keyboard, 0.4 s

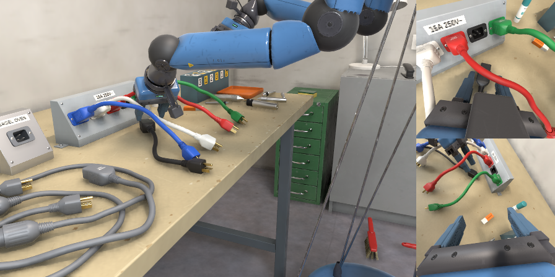R 17 126 1176, -64 69 -35, -73 -39 56, 94. L -150 237 945, -29 72 63, 91 0 41, 48. Camera 291, 0 31 95, 100 1 0

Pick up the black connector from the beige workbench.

L> a7 f28 w7 i1 e3
